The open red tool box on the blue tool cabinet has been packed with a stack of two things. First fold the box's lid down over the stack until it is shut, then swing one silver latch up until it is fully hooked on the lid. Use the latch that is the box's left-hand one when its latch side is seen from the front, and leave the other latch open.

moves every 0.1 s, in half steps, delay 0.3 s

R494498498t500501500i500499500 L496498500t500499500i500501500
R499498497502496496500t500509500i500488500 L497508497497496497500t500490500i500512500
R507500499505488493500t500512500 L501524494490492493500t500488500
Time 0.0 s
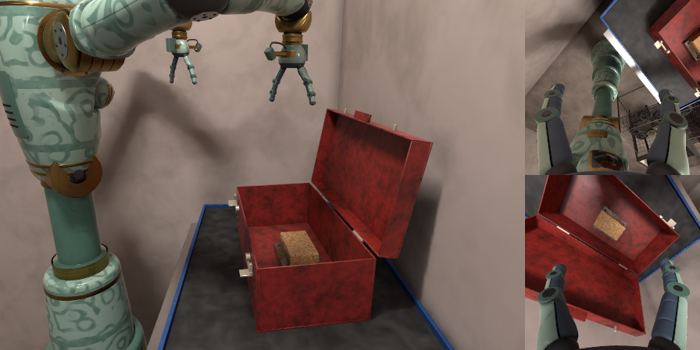C518 R513518424500600500427500568083t500451596i500549597e478478371 L449512485500600500573500432083t500550596i500451597e400481524

R516500498507480490500t500511499i500490499 L503542488483488488500t500489500i500511500
R524500495508474486500t500508499i500490499 L505554485479482484500t500492500i500510500
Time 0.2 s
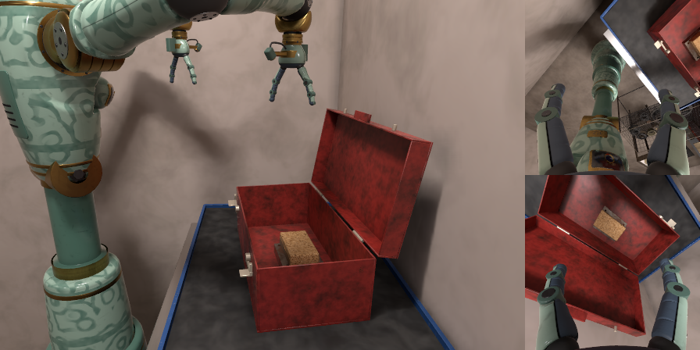C518 R513518424500600500427500568083t500451597i500548597e478478371 L449512485500600500573500432083t500549597i500452597e400481524

R527500494512470483500t500506500i500490500e501528494 L505562483477480483500t500494500i500511500
R527500494512468483500t500506500i500495500e497518492 L506566481475478483500t500495500i500511500
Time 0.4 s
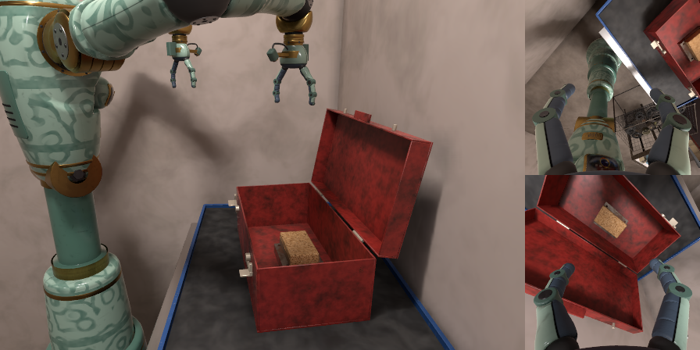C518 R515519424503600502423501564067t500460597i500538597e478480370 L449516484503600495576494435067t500539597i500461597e400483525

R527500494512468483500t500505500i500496500 L506566481476478481500t500495500i500511500
R527500494510468482500t500500501i500493500 L504566480476478481500t500494500i500510500
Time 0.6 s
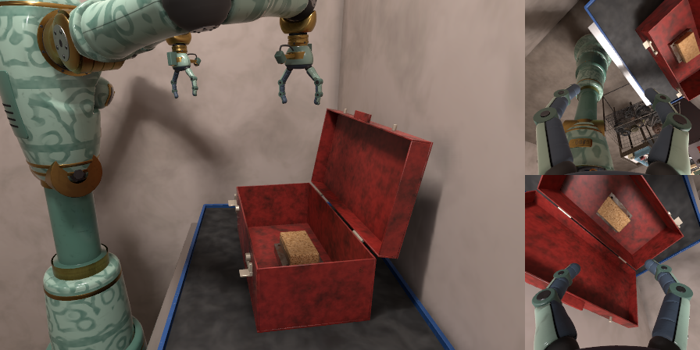C518 R518519424508600506417503556057t500465596i500533597e478482370 L450522482510599487579485441057t500535597i500467597e398488527

R527500494510468482500t500510499i500475494 L504566480475480483500t500493500i500505500
R527500494512468483500t500502500i500499500 L504566480473480482500t500492500i500504500
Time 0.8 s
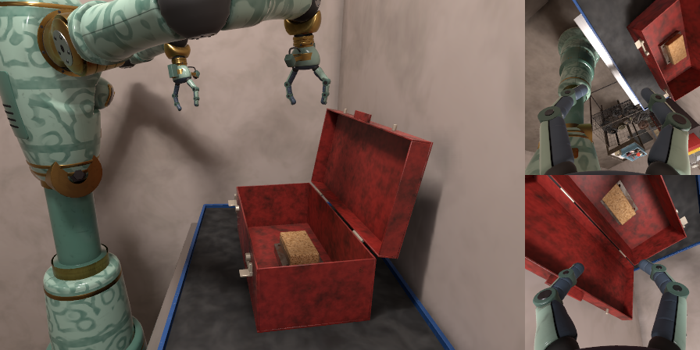C518 R522519423513599512411506546050t500469596i500530597e478484369 L452529480517596479583474450048t500532597i500473597e396494528

R528500495512468483500i500502500 L504566480474478480500t500496500
R528502495512470483500t500498500i500512502 L504566480476478481500t500495500
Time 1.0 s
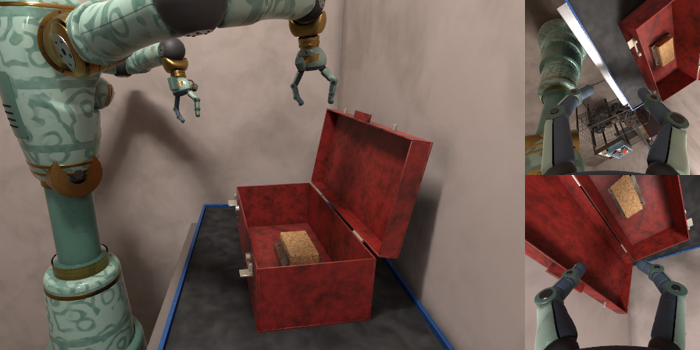C518 R525519423517597517407510535045t500469597i500526597e477483368 L453536478526593472584465459038t500528597i500479597e393501529

R528504497512470483500t500499500 L506568481475480483500t500495499i500507498
R529504497510468482500 L506568481475480483500t500488497i500517494
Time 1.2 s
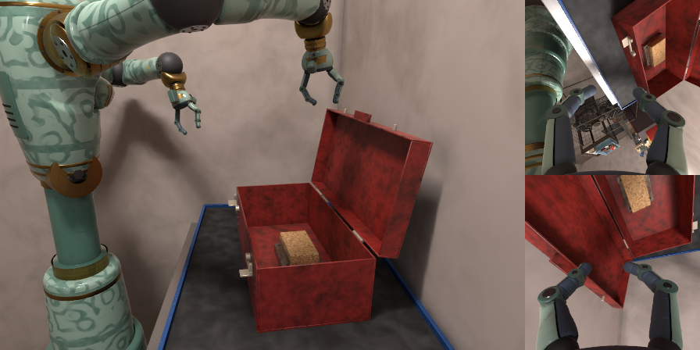C518 R529519423520595524404514524033t500474596i500518596e476482367 L454543475534588466584455469032t500523597i500480597e390508529

R529504499510468482500 L506566481476478481500t500498500i500499500
R526506500512468483500 L506566481476478481500
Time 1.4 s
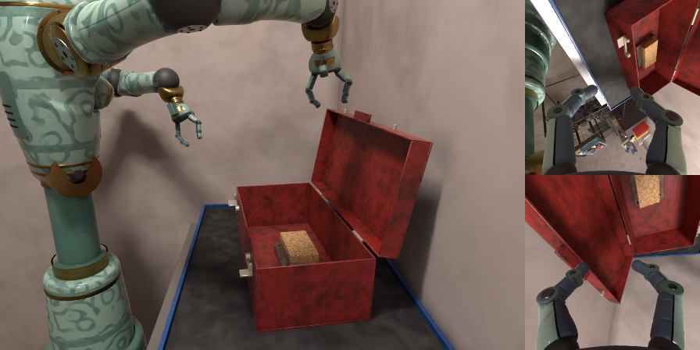C518 R533520422523593530403519514041t500472596i500524597e476482367 L455550473543582461583448480029t500521597i500481597e386516528

R522506501511472485500 L505558483479480484500
R518506499507478488500 L504546486481484488500
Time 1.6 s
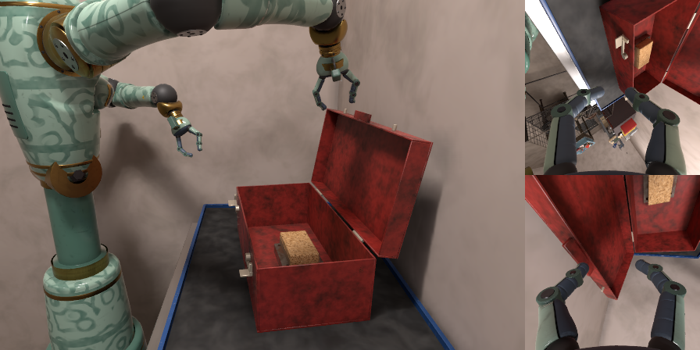C518 R536520422525590536403525504043t500472596i500527597e476483367 L456558471551575457580441492013t500515595i500491594e383523526

R511504500505486493500 L504530491489490491500t500501500
R502500501502494496500
